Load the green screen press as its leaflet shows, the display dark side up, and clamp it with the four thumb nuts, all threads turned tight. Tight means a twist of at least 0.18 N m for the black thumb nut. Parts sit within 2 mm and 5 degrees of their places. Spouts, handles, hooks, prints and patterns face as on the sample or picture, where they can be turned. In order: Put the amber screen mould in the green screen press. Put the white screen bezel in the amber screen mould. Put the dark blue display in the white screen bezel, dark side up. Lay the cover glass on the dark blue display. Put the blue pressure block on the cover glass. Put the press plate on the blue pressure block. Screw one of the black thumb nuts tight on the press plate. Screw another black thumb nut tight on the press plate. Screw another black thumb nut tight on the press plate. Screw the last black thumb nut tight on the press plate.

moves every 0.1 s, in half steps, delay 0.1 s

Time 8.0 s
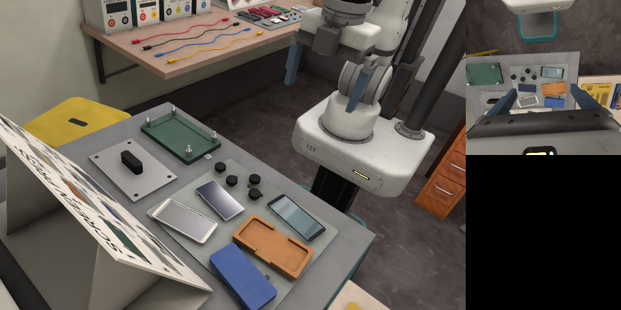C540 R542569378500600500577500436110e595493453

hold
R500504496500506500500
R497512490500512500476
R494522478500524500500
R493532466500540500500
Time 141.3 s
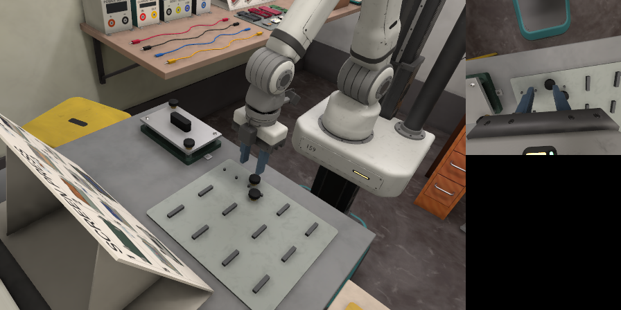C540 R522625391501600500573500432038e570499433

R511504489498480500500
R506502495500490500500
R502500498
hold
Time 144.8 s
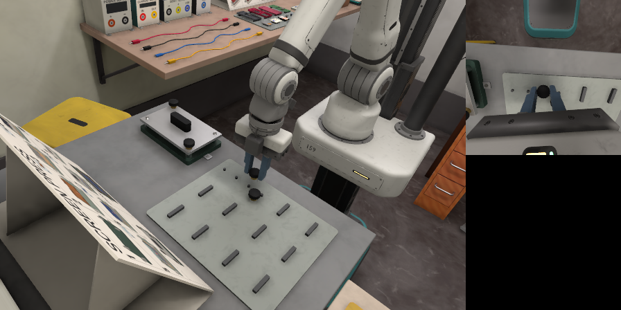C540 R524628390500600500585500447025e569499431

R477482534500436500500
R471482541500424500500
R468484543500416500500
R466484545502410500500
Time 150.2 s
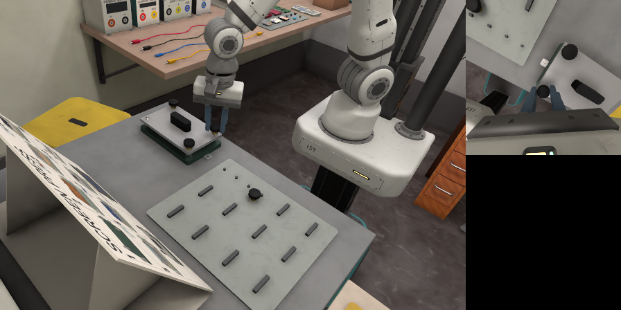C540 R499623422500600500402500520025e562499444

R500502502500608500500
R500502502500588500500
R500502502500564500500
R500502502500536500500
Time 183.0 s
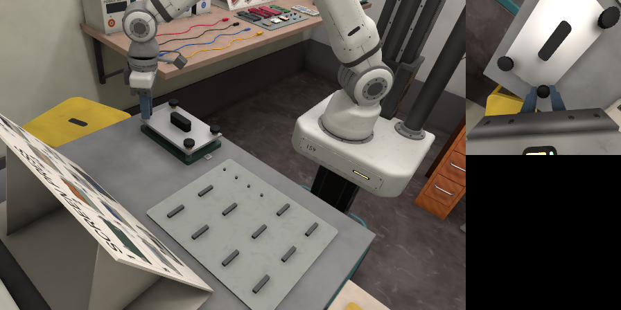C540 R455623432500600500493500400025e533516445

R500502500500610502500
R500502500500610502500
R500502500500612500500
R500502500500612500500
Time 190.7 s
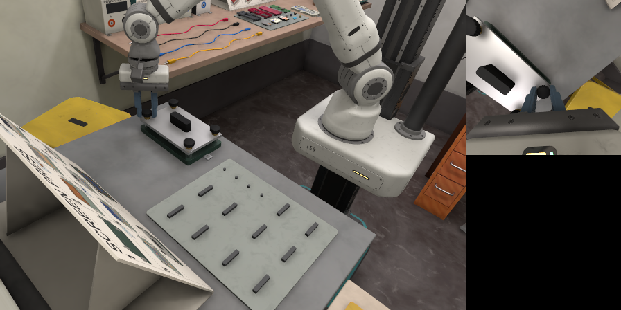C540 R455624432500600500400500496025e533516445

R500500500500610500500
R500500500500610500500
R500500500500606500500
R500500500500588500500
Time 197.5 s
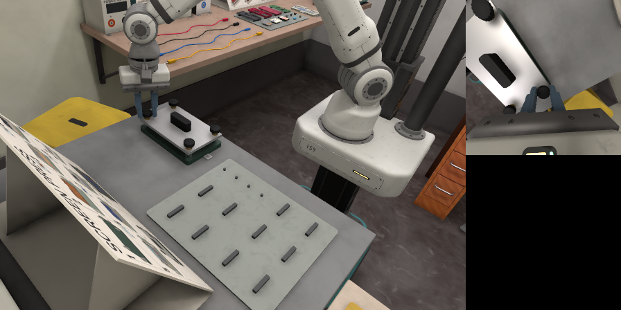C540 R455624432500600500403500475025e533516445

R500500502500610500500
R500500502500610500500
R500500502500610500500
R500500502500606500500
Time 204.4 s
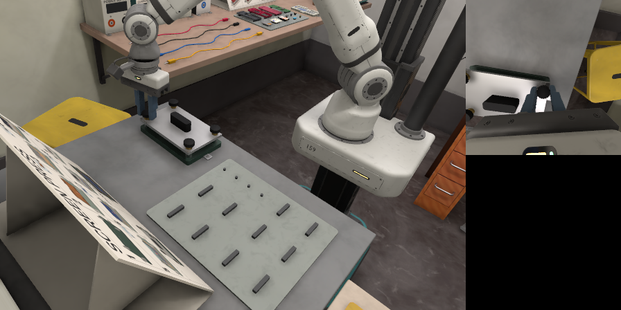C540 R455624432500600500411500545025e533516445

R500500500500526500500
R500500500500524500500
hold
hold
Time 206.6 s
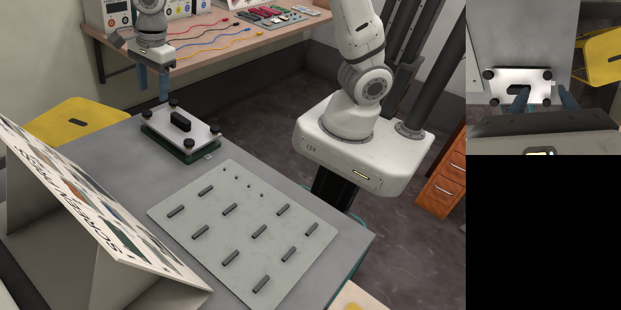C540 R460607433500600500419500559060e543508447

R518478504
R508490501
R502496500
hold
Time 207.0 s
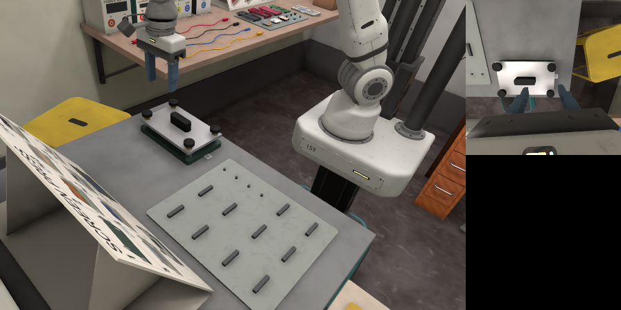C540 R465602434500600500419500559060e548505448

hold
hold
hold
hold
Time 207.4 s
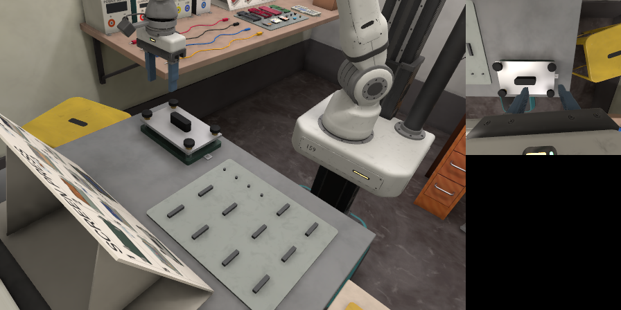C540 R465602434500600500419500559060e549505448

hold
hold
hold
R500500500
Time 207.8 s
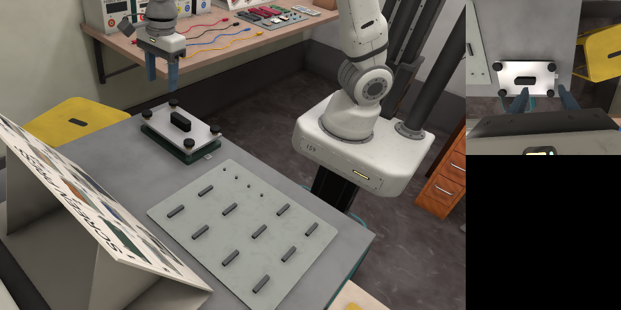C540 R465602434500600500419500559060e548505448

done
